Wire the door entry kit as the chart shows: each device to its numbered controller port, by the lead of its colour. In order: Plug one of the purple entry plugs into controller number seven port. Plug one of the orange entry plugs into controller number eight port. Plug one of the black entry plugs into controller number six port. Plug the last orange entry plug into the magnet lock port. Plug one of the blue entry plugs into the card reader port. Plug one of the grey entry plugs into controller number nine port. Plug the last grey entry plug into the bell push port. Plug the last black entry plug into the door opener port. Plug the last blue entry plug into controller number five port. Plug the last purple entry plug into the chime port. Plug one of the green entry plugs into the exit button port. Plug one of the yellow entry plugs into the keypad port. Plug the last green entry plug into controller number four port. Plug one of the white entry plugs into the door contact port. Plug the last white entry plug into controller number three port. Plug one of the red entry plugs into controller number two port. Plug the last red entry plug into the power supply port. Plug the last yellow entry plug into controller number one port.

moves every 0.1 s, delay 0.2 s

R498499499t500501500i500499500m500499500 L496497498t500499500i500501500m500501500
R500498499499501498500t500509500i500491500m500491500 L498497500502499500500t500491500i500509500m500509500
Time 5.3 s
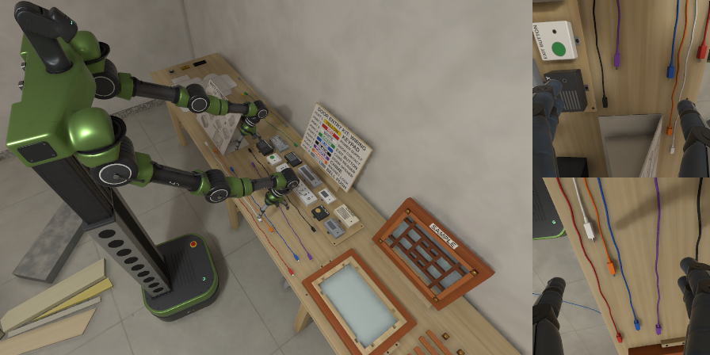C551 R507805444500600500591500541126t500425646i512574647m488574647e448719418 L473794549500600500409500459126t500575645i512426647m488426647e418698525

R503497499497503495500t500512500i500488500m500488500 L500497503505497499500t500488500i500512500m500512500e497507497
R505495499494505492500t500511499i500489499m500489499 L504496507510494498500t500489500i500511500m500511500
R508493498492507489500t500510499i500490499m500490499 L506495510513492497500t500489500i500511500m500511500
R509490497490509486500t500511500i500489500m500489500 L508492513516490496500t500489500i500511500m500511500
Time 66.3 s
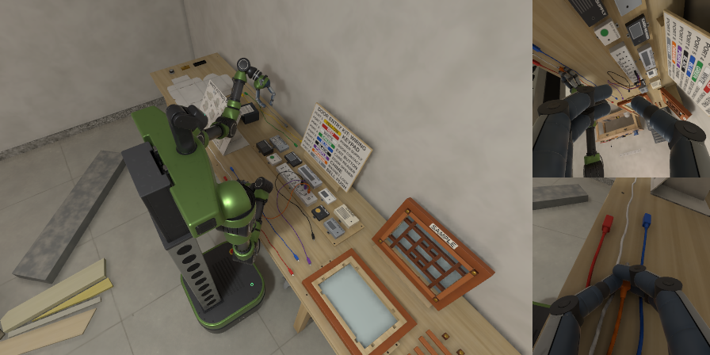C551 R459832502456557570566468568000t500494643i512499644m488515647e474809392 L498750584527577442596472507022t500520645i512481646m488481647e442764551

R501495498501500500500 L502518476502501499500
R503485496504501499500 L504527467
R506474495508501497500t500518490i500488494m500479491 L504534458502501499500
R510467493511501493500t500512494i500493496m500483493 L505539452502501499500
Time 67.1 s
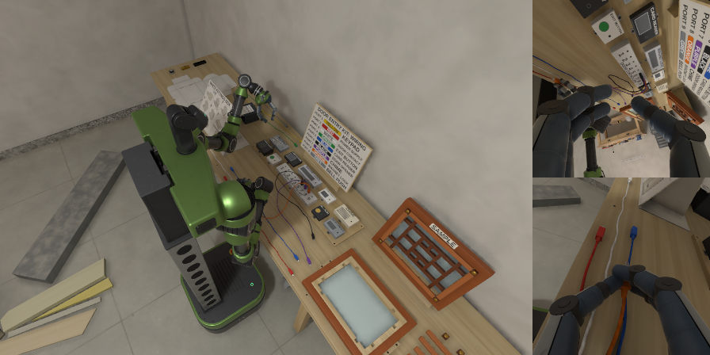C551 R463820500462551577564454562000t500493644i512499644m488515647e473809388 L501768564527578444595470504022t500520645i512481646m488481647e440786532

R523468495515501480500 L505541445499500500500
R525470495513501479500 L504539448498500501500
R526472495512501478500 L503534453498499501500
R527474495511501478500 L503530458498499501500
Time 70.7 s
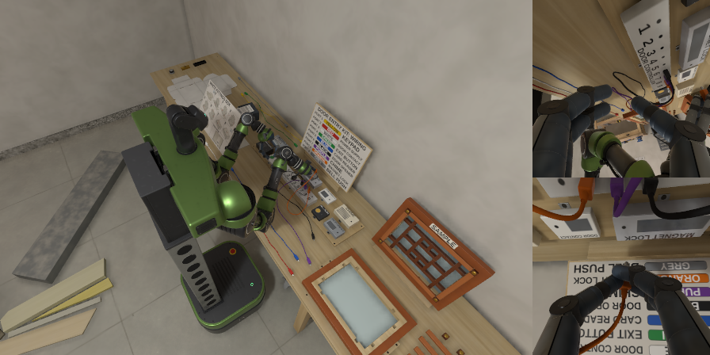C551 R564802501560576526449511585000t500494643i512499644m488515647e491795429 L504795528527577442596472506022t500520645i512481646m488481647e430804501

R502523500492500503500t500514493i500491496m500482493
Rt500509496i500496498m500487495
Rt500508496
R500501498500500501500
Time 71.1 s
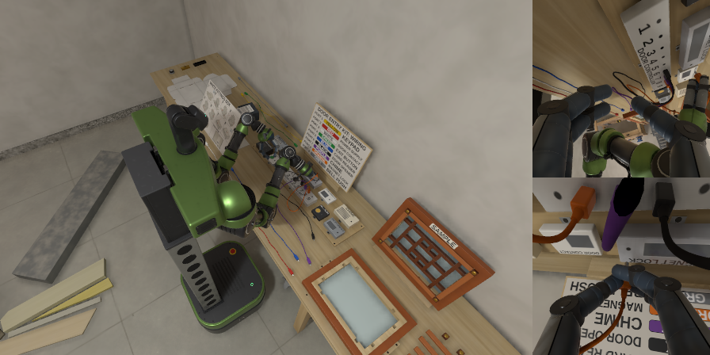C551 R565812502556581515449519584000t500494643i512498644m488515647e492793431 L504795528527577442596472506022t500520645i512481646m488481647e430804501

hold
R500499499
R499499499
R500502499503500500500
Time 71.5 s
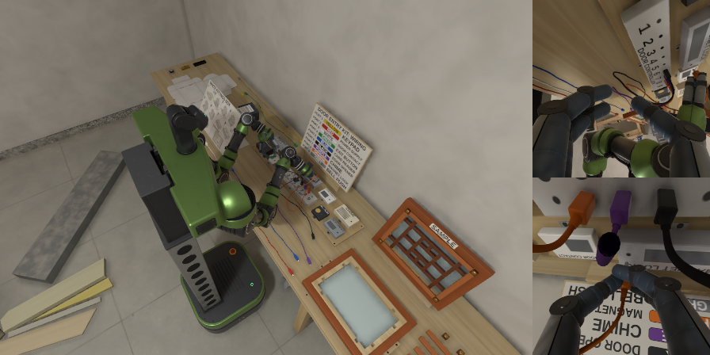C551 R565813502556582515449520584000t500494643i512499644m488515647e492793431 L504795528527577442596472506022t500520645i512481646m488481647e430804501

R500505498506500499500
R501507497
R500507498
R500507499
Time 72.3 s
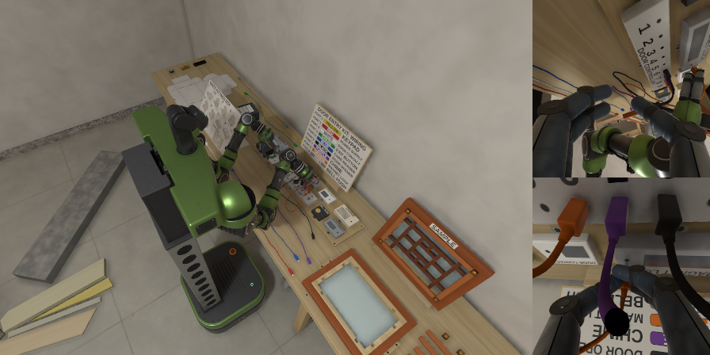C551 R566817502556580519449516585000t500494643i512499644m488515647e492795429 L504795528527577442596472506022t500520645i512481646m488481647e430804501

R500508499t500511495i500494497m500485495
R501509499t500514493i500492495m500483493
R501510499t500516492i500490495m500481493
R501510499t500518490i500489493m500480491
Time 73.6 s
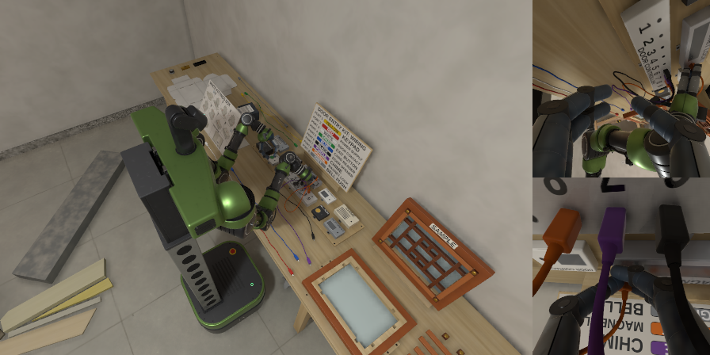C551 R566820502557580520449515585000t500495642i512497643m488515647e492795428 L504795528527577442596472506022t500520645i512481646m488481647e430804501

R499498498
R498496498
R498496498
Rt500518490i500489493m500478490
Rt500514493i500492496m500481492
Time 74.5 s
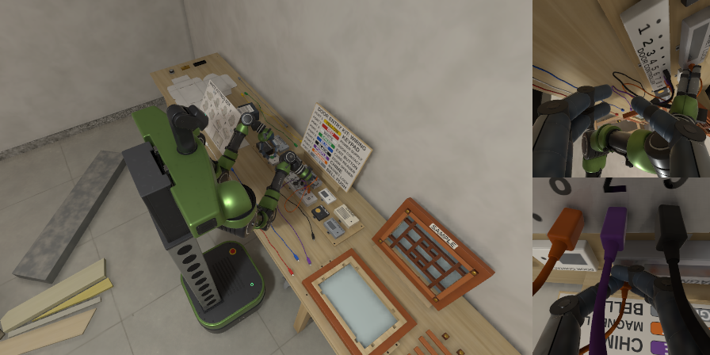C551 R566819502556581519449516585000t500495643i512497643m488516647e491795428 L504795528527577442596472506022t500520645i512481646m488481647e430804501

Rt500505497i500502499m500488495
Rt500490501i500516502m500499498
R499498498t500485502i500516502m500503499
Rt500485503i500518503m500504499
Rm500504500
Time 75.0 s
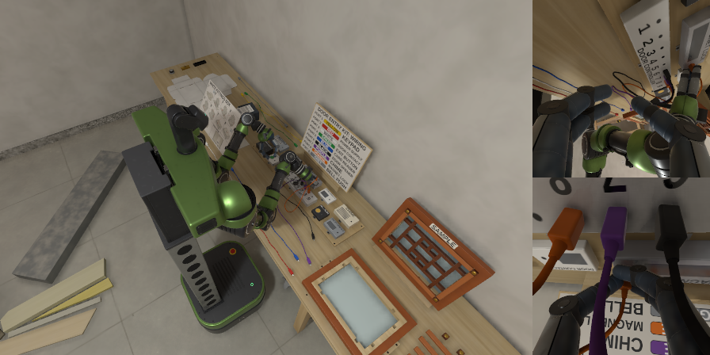C551 R566819502556580519449516585003t500490643i512505644m488516647e491795428 L504795528527577442596472506022t500520645i512481646m488481647e430804501

Rm500502500
R500500499
Rm500499500
Rt500501500
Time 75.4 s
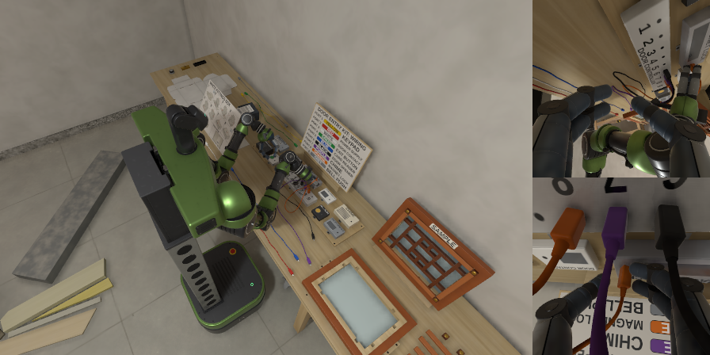C551 R566819502556580519449516585024t500478646i512519646m488520646e491795428 L504795528527577442596472506022t500520645i512481646m488481647e430804501

R499500499
hold
R498496497502500499500
R495487494505500498500t500501499
R494478489510500496500
R494472483514501495500t500501500
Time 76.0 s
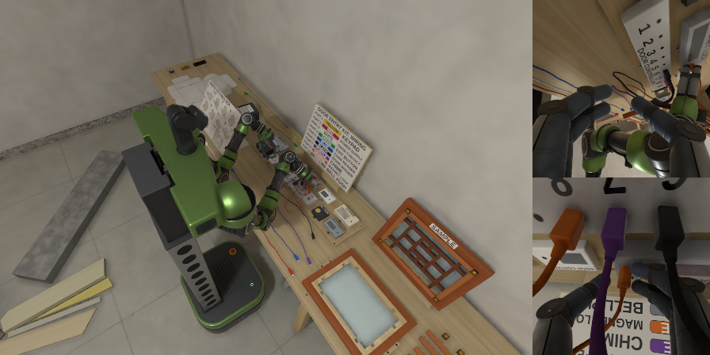C551 R565818501557580521449514585022t500479646i512519646m488519646e491796427 L504795528527577442596472506022t500520645i512481646m488481647e430804501

R497470476518503495500
R500471470520505495500
R504473466521507495500 L501498493501501499500
R506476463522509496500 L503496484502504497500
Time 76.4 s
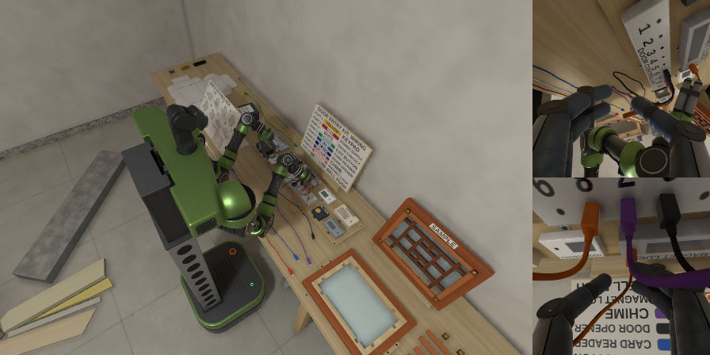C551 R564808495562571533452501588021t500480645i512519646m488519646e488801419 L504795528527577442596472506022t500520645i512481646m488481647e430804501

R508479460522510497500 L506494472503507494500
R508482458522511497500 L508493462505510491500
R509485457522512498500 L509492456506513488500
R508487458521513498500 L510492453507515486500
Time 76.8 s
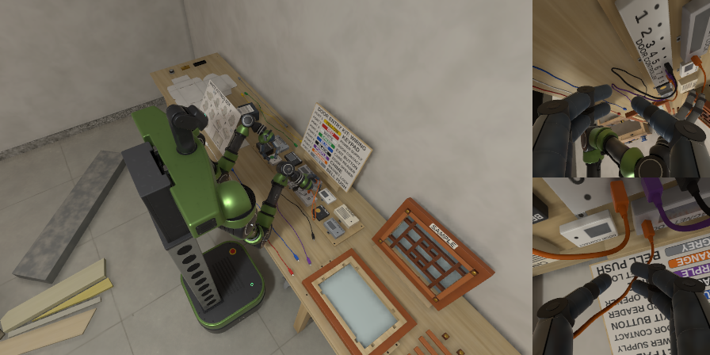C551 R566801483569559543461480590021t500480646i512519646m488519646e485805408 L506794521527577442594466499022t500520645i512481646m488481647e430805497

R508489458521513499500 L510494453508517485500
R508490459521514499500 L509495455508517485500
R507491459521514499500 L509495457508518484500
R506492460520514499500 L508496459508518484500
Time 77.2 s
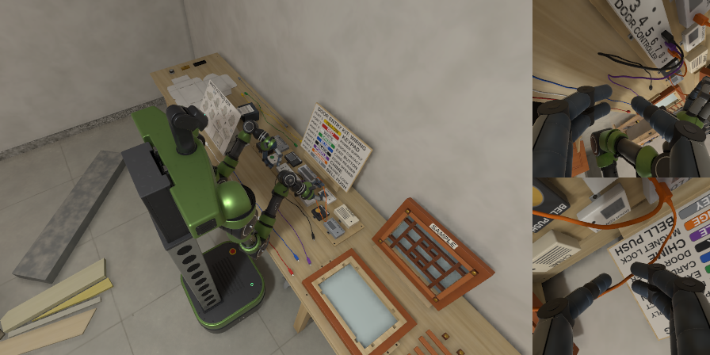C551 R569796469576547545474458587021t500480646i512519646m488519646e482808397 L509792506529578444585453479022t500520645i512481646m488481647e428807491

R506493460520514500500 L508497460508518484500
R505494460520514500500 L508497461508517485500
R505495461519515500500 L508498463508517485500
R504496462519515501500 L507498464507517485500
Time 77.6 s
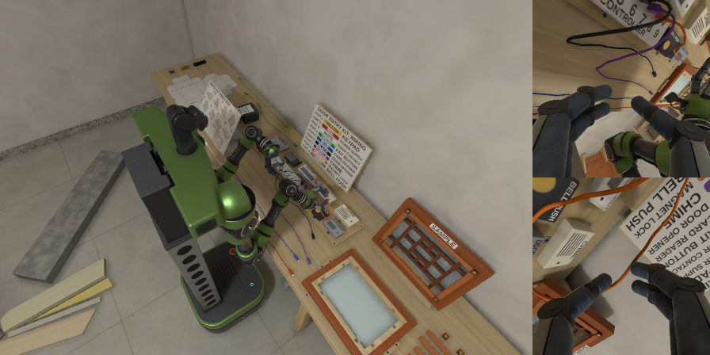C551 R572794456583536542487439578021t500480646i512519646m488519646e477809389 L513791492532578446569442457022t500520645i512481646m488481647e427808487

R504496463519516501500 L507499465507518484500
R503496463519516501500 L507499466508518484500
R503497464519516501500 L507499466508518484500
R503497465519516501500 L506499466508518484500
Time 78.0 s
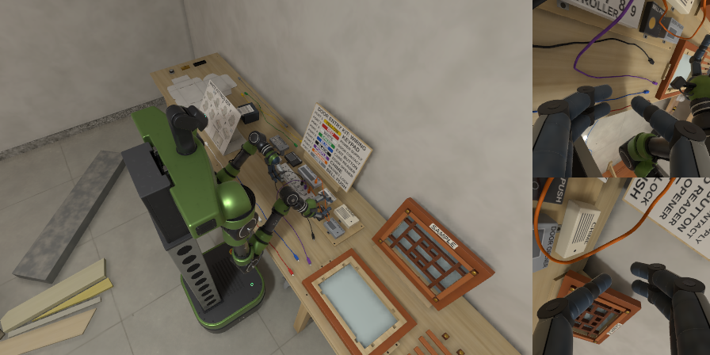C551 R574793443590528533501423563021t500480646i512519646m488519646e473810383 L515791481535577446547436439022t500520645i512481646m488481647e427808484

R502497465519516501500 L506500467508517485500
R502497466519516501500 L506501468508517485500
R501498466518516501500 L506501468508518485500
R501498467518516501500 L506501468508518484500
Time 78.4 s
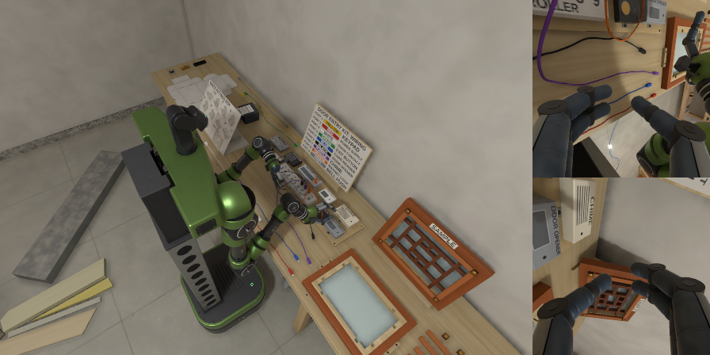C551 R575792431595523522512411544021t500480646i512519646m488519646e469810380 L518791470537576446522437426022t500520645i512481646m488481647e428808483

R501498467518517501500 L506501468508518484500
R501498467518517500500 L506501468508518484500
R501498468518517500500 L506502468508518485500
R501499468518517501500 L506502468508517485500
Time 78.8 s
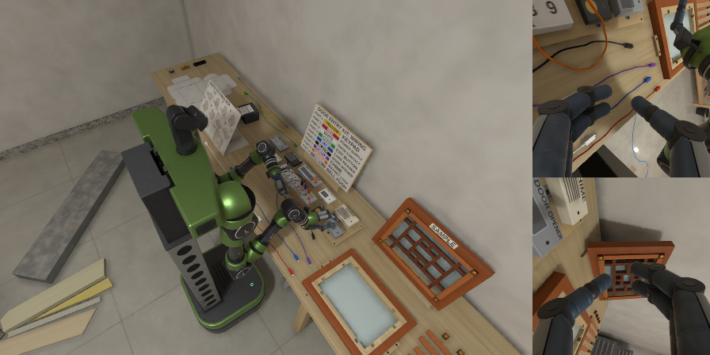C551 R576791420597521508519404521021t500480646i512519646m488519646e465809378 L520791459540574446494443418022t500520645i512481646m488481647e431808481

R500498468518517501500 L506503468508517485500
R500498469518517501500 L506503468508517484500
R500499469517517500500 L506504468508518484500
R500499469517518500500 L506504468508518485500
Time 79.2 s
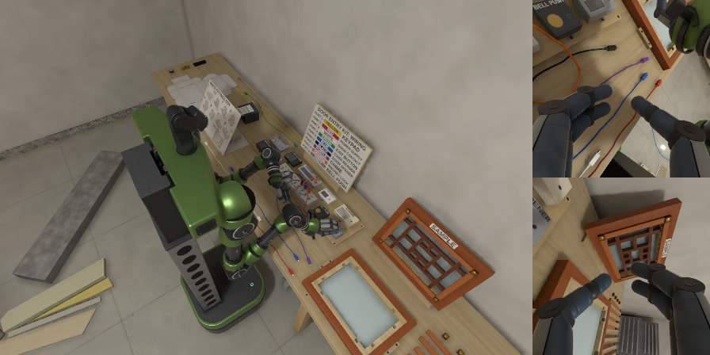C551 R576791409597522493522402496021t500480646i512519646m488519646e463809377 L523792448542572444469454417022t500520645i512481646m488481647e434807480

R499499469517518500500 L507504467508518485500
R499499469517518500500 L507505467508518485500
R499499469517518500500 L507506466508518485500
R499499469517518499500 L507506466508518484500
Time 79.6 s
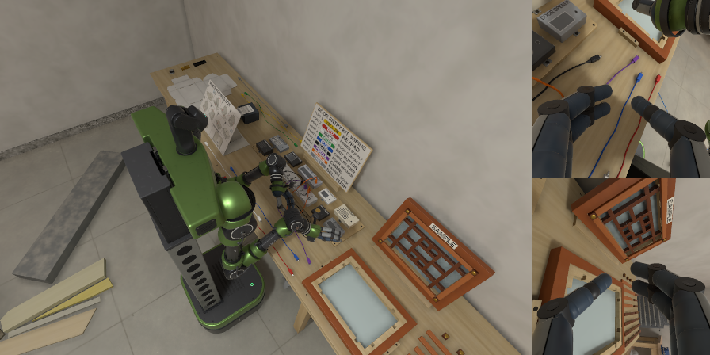C551 R576791398594525478519406473021t500480646i512519646m488519646e461809378 L525794437542570442445470422022t500520645i512481646m488481647e438806477

R499499469517518499500 L507507465508517484500
R498500469517518499500 L506508465508517484500
R498500468517518499500 L507510464508517485500
R498500468516518499500 L507512463509518485500
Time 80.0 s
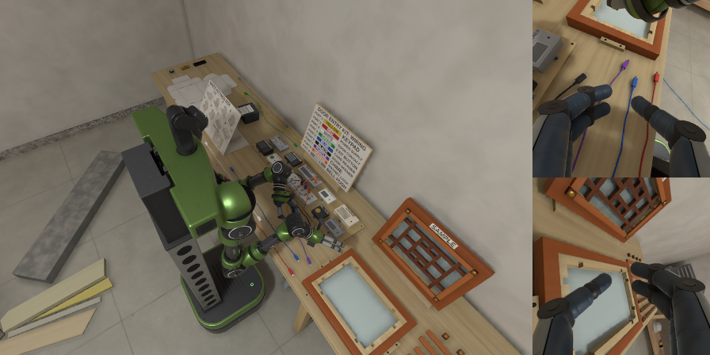C551 R576791387588530464510413451021t500480646i512519646m488519646e461809379 L528797425543568440426488434022t500520645i512481646m488481647e443805474

R498500468516518498500 L508514461509518485500
R498500468516518498500 L508516460508518484500
R497500468516519498500 L508520460508517485500
R497500467516519498500 L507523461507516486500
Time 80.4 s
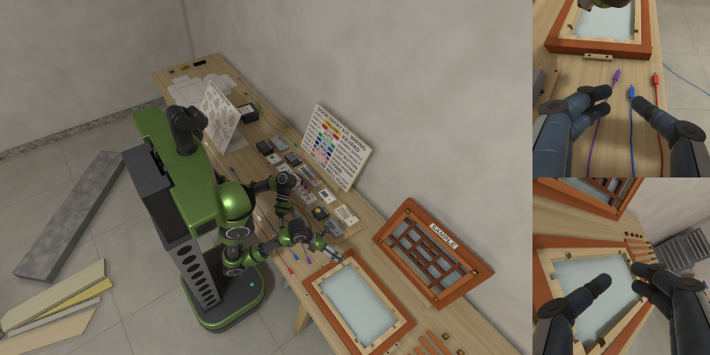C551 R576791376580537453497424435021t500480646i512519646m488519646e462809381 L531801412542566438414509450022t500520645i512481646m488481647e447803469

R496500466516519498500 L506526464507514488500
R496501465515519498500 L506528469506512489500
R495501465515519498500 L504529476504508492500
R495501464515519497500 L502528484
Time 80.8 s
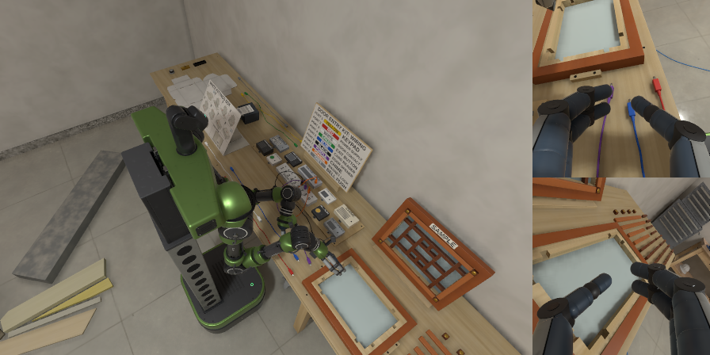C551 R575792364570545444480438424021t500480646i512519646m488519646e464809382 L534810400541565436409525467022t500520645i512481646m488481647e450801464

R494501463515519497500 L500521491501502498500
R493502462514520497500 L499513496
R493502462514519497500
R493502463513518497500 L499501500
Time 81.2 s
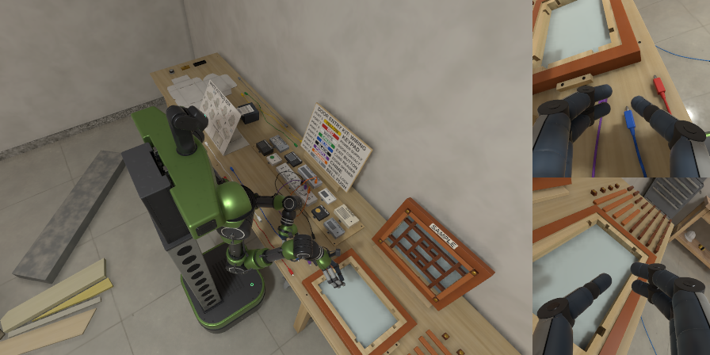C551 R573793352558553439461452421021t500480646i512519646m488519646e468810383 L535818395541564435409529472022t500520645i512481646m488481647e450801463

R493503465511517498500
R492503468509515498500
R493502472508513498500
R493501476506511498500
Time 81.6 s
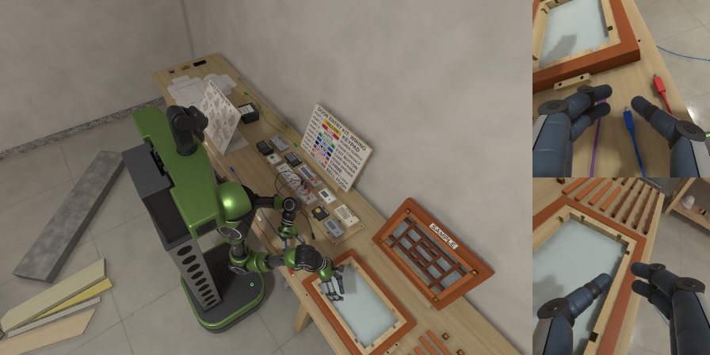C551 R571795339547561436444464425021t500480646i512519646m488519646e472810382 L535818395541565436409529472022t500520645i512481646m488481647e450801463

R495501483504508499500
R496500490
R498500496501502500500
R498499499
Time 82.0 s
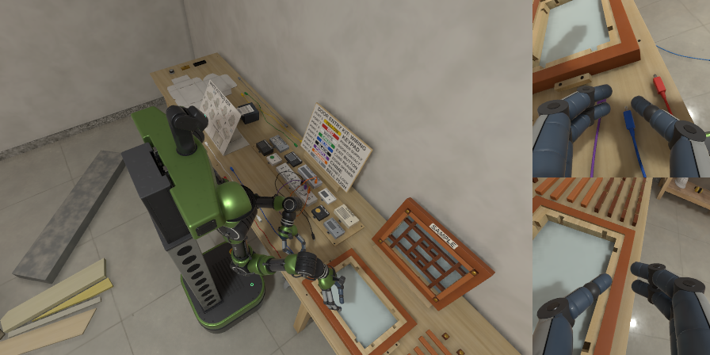C551 R569795333541564435436470429021t500480646i512519646m488519646e474810381 L535818395541565436409529472022t500520645i512481646m488481647e450801463

hold
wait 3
R498498502 L498499502
hold
hold
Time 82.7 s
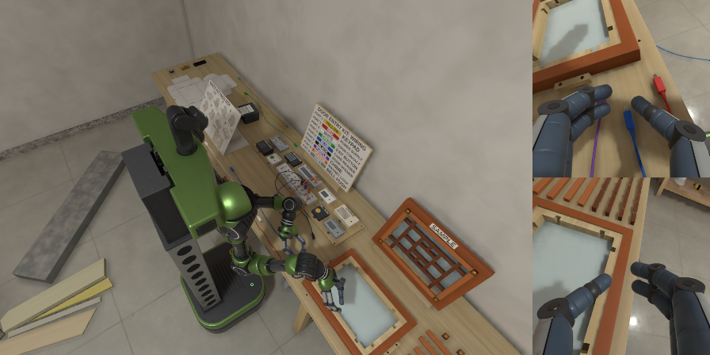C551 R569795333541564435436470429021t500480646i512519646m488519646e474810381 L535818395541565436409529472022t500520645i512481646m488481647e449801463

hold
hold
L497511503
L495521506500499499500
L493529508
